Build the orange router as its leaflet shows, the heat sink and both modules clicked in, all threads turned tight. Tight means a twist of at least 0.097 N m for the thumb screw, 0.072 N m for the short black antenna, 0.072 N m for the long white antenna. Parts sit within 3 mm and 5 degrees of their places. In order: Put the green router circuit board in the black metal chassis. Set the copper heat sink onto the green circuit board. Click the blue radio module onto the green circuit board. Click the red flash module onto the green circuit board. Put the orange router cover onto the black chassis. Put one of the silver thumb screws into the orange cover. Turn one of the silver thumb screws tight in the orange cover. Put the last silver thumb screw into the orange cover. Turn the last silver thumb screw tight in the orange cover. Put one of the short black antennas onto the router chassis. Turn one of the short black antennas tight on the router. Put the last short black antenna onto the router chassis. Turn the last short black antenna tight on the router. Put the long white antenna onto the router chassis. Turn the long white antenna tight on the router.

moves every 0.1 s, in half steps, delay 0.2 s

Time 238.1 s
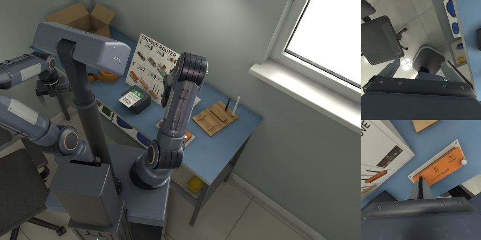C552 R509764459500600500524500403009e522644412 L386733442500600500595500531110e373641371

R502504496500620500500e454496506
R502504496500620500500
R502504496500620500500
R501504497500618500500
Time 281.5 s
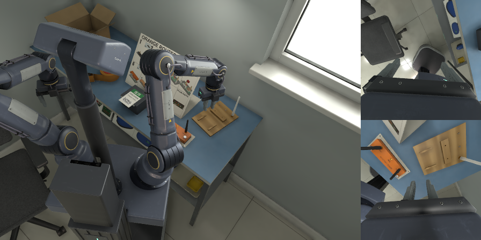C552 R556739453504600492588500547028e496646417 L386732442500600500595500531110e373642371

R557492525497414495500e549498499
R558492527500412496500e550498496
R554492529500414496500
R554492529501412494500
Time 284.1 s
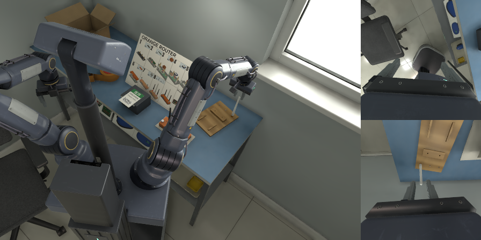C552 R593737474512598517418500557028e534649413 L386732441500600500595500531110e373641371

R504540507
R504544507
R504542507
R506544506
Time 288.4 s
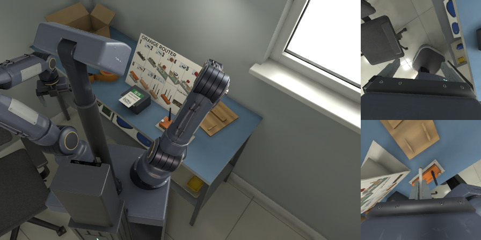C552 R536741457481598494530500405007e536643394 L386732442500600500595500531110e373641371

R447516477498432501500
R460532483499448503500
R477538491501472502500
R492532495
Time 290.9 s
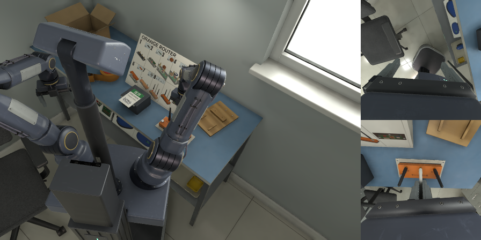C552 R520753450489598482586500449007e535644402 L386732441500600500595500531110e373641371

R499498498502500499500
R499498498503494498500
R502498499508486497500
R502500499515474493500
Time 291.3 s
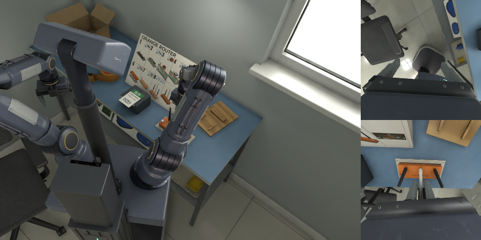C552 R520753450489598482586500449017e535644402 L386732442500600500595500531110e373641371

R502502499521466491500
R501502497519466493500
R499502498516470495500
R500500500512478497500
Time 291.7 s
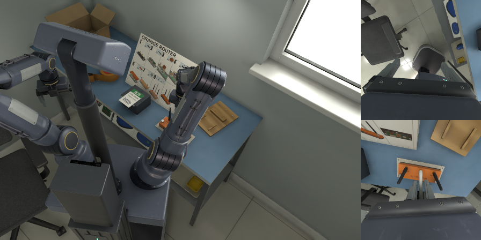C552 R520754451496600491594500465017e535643399 L386732442500600500595500531110e373641371

R500498500509488499500
R501500497504494500500
hold
hold
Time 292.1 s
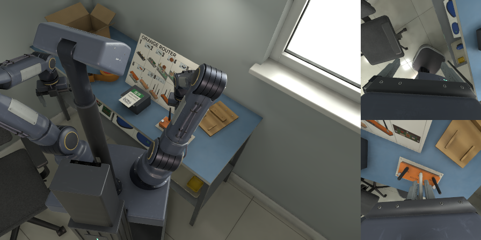C552 R520754451500600500598500481017e535642395 L386732442500600500595500531110e373641371

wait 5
R502498499500500500489
hold
hold
hold
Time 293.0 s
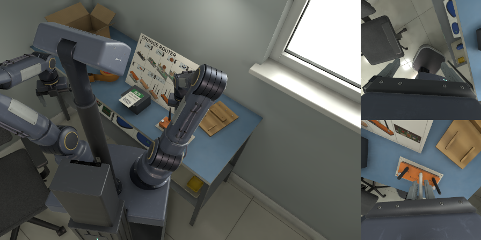C552 R520754451500600500598500482017e535642395 L386732442500600500595500531110e373641371

hold
hold
R499500498500526500500
R499500498500572500497
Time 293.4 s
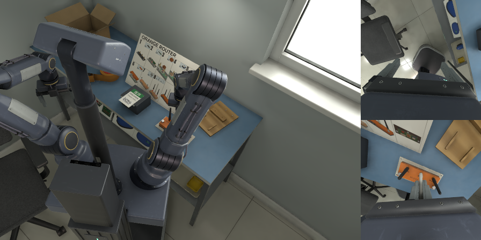C552 R520754451500600500598500482008e535642395 L386732442500600500595500531110e373641371

R501502497500602500500
R501502497500614500500
R499504498500612500500
R499504498500616500500e480494506
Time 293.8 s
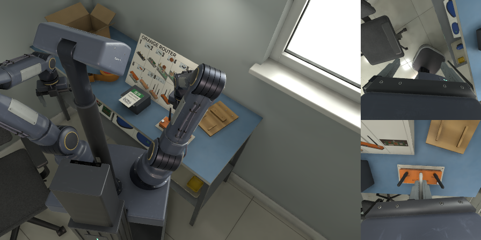C552 R520754451500600500580500441008e533642395 L386732441500600500595500531110e373641371

R501504497500616500500
R501504497500614500500
R501504497500614500500
R499504498500616500500
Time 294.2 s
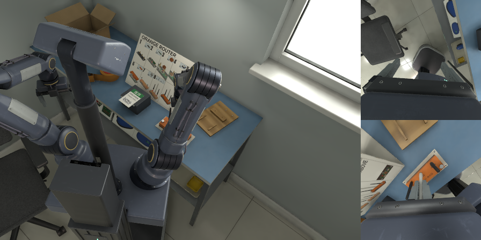C552 R520754451500600500509500400008e530640396 L386732441500600500595500531110e373641371

R499504498500614500500
R499504498500616500500
R501504497500614500500
R501504497500614500500e473496506
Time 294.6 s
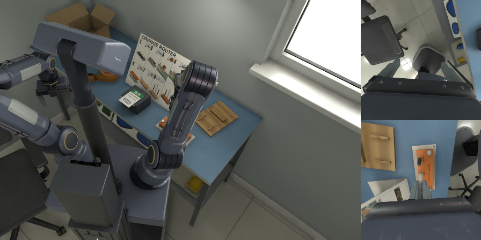C552 R520754451500600500431500428008e527640396 L386732441500600500595500531110e373641371

R501504497500612500500
R499504498500614500500
R499504498500614500500
R501504497500616500500
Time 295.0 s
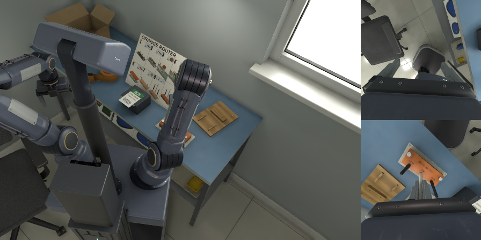C552 R520754451500600500400500504008e522639396 L386733441500600500595500531110e373642371

R501504497500616500500
R501504497500614500500
R501504497500616500500e454498510
R501504497500614500500
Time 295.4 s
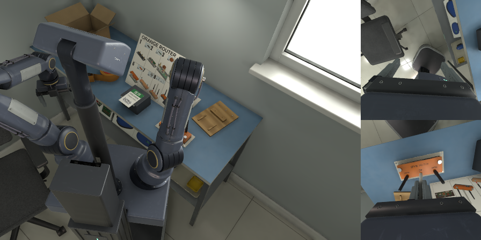C552 R520754451500600500437500578008e516638397 L386732441500600500595500531110e373642371

R501504497500614500500
R501504497500616500500
R501504497500616500500
R501504497500616500500
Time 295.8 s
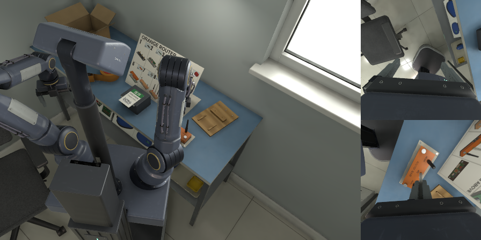C552 R520754451500600500517500599008e507638399 L386732441500600500595500531110e373641371

R501504497500614500500
R501504497500612500500
R501504497500616500500
R501504497500614500500
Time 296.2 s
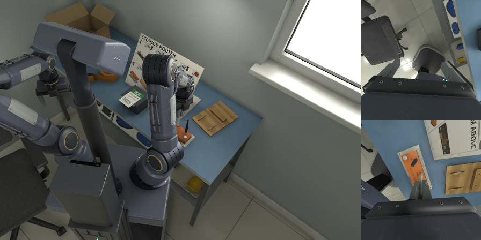C552 R520754451500600500585500552008e495639402 L386732441500600500595500531110e373641371

R501504497500616500500e412538530
R500504496499614498500e379570545
R501504497500588500509e387578547
R502504499500542500500
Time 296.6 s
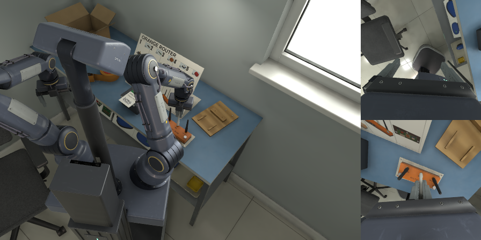C552 R520754451500600500595500470008e479645407 L386732441500600500595500531110e373641371

hold
hold
hold
R501502497500500500500
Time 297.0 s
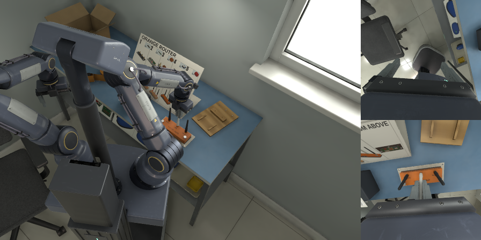C552 R520754450500600500576500435008e465655413 L386732442500600500595500531110e373641371

hold
hold
R502498499
hold
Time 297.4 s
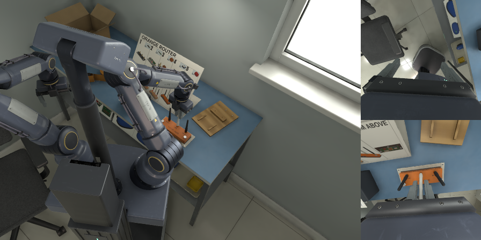C552 R520755450500600500576500435017e465655413 L386732442500600500595500531110e373641371

hold
R501500497500450500500
R501500497500402500500
R501498497500382500500
R502498499500380500500
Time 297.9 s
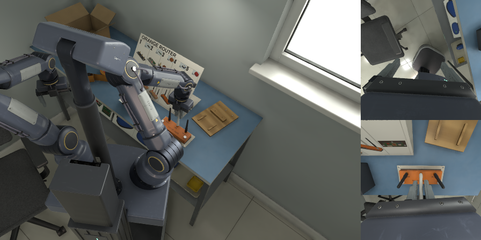C552 R520755451500600500589500455017e467654412 L386733442500600500595500531110e373641371

R502498499500382500500
R501498497500382500500
R501498497500382500500
R501500497501380502500
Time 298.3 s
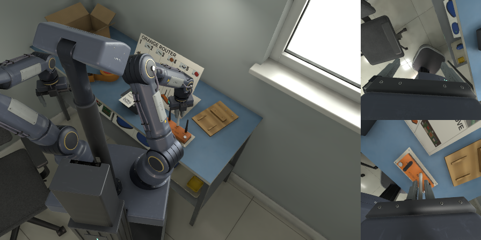C552 R520754451500600500592500540017e480645407 L386732442500600500595500531110e373641371

R502500499501384502500
R502498499500382500500
R500498500500382500500
R499498498500384500500
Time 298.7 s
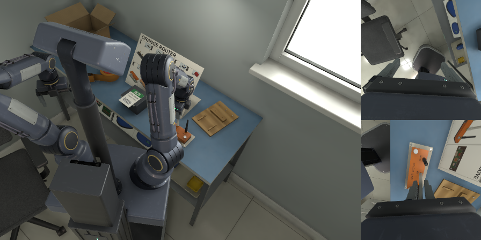C552 R520755451500600500526500597017e495639402 L386732442500600500595500531110e373641371

R501498497500382500500
R501498497500382500500
R501498497500382500500
R501498497500382500500
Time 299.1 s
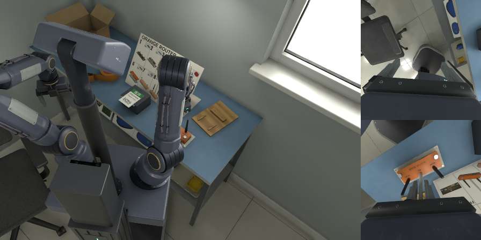C552 R520754451500600500442500581017e508638399 L386732442500600500595500531110e373641371

R501500497500380500500
R500500500500380500500e527504497
R499498498500384500500
R501498497500384500500
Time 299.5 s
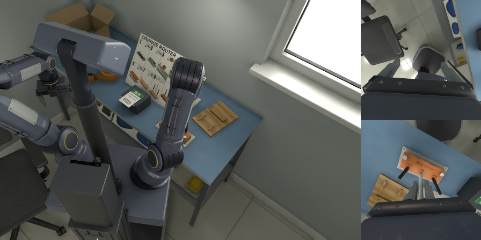C552 R520754450500600500400500505017e518638397 L386732441500600500595500531110e373641371

R501498497500382500500
R502500499500382500500
R500500500500380500500
R499498498500382500500
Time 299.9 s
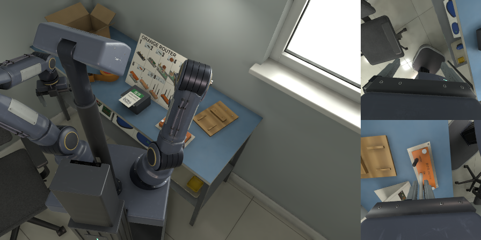C552 R520754450500600500432500427017e523639396 L386732441500600500595500531110e373642371

R501498497500380500500
R501498497500382500500
R499498498500384500500e511502498
R499498498501380502500
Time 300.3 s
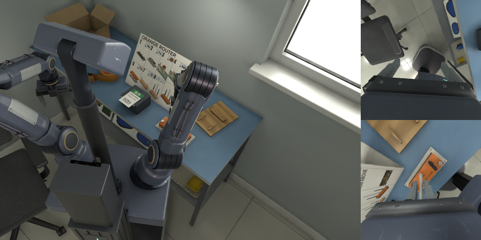C552 R520754450500600500513500401017e528640396 L386732441500600500595500531110e373642371

R502500499501380502500
R502500499502388499490
R499498498502430499500
R499498498500476500500
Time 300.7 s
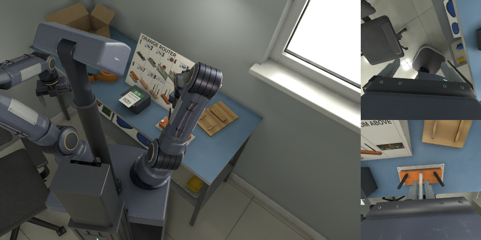C552 R520754451500600500585500448017e531641395 L386732441500600500595500531110e373642371

hold
hold
hold
R501498497500508500500
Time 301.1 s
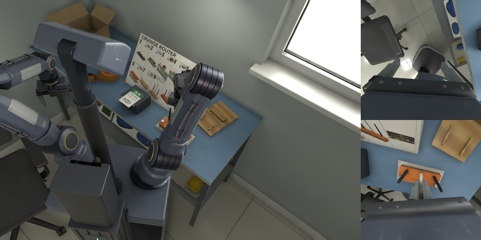C552 R520754451500600500594500466008e532641395 L386732442500600500595500531110e373641371

R501500497500548500497
R501500497500594500500
R501502497500614500500
R499502498500620500500e480494506
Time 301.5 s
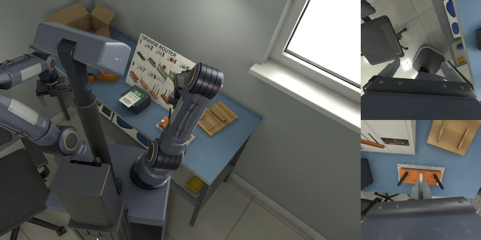C552 R520754451500600500583500445008e532641395 L386732442500600500595500531110e373641371

R499504498500618500500
R499504498500620500500
R499504498500620500500
R499504498500618500500
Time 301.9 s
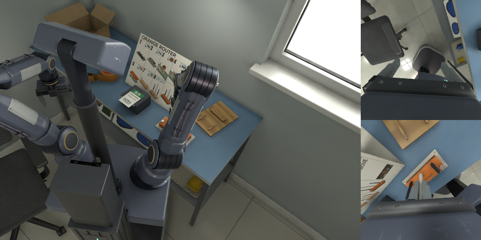C552 R520754450500600500510500400008e528640396 L386732441500600500595500531110e373641371

R500504500500620500500e473496506
R500504500500618500500
R500504500500618500500
R500504500500620500500
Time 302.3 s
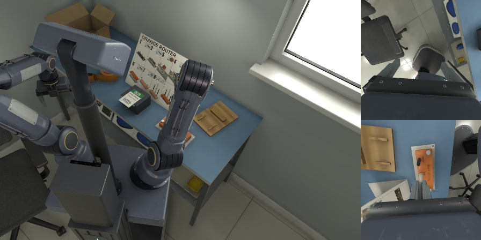C552 R520754450500600500429500429008e524639396 L386733441500600500595500531110e373641371

R500504500502618499500
R500504500502618499500e463496509
R501504502500620500500
R503504501500620500500
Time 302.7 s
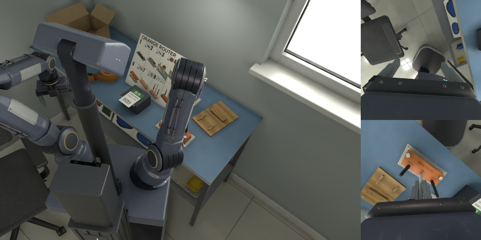C552 R520754450500600500401500510008e519638397 L386732441500600500595500531110e373642371

R502504499502620499500
R502504499502620499500e445502511
R502504499502620499500
R502504499500620500500
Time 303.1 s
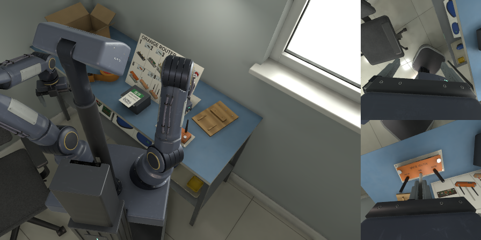C552 R520754450500600500445500583008e510638399 L386733441500600500595500531110e373641371

R502504499500620500500
R503504498500620500500
R503504498500620500500
R502504496499620498500
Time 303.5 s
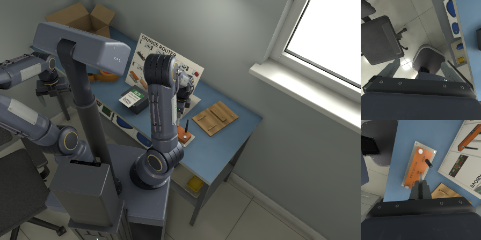C552 R520754451499600500530500596008e498639401 L386732441500600500595500531110e373641371

R501504497499620498500
R502504496500620500500
R502504496500618500500
R501502497499620498500
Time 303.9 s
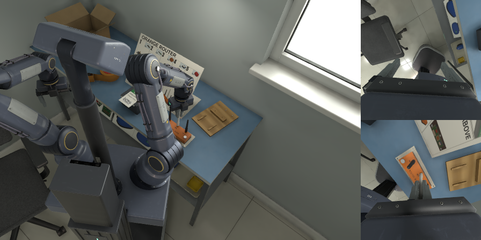C552 R520754451500600500593500537008e483643405 L386732442500600500595500531110e373641371

R501502497500620500500
R501502497500612500509
R501502497500570500500
R501502497500524500500
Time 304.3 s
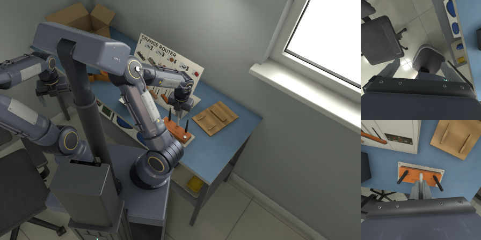C552 R520754451500600501587500451008e469651411 L386732442500600500595500531110e373641371

hold
hold
hold
R502500499500450500500
R502500499500402500500
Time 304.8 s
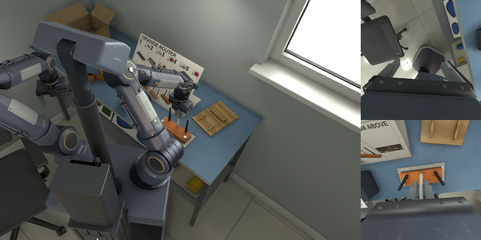C552 R520755451500600500576500435017e464655413 L386732442500600500595500531110e373641371

R503498498500380500500
R501498497500378500500
R501498497500382500500
R501498497500382500500
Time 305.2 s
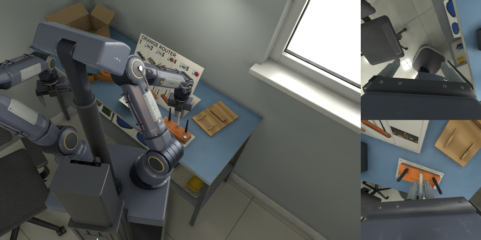C552 R520755451500600500599500487017e473649409 L386732442500600500595500531110e373641371

R502498499500384500500
R502500499500382500500
R499500498500380500500
R501498497500384500500
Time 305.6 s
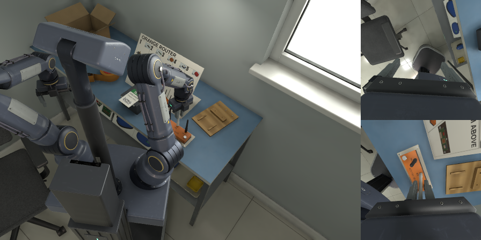C552 R520754450500600500573500568017e487642404 L386732442500600500595500531110e373641371

R501498497500382500500
R501498497500382500500
R501498497500384500500
R502498499500384500500
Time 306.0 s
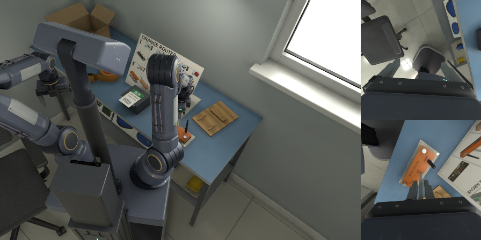C552 R520754450500600500492500600017e502638401 L386732442500600500595500531110e373641371

R500498500500382500500
R499498498500382500500
R501500497500382500500
R501500497500382500500
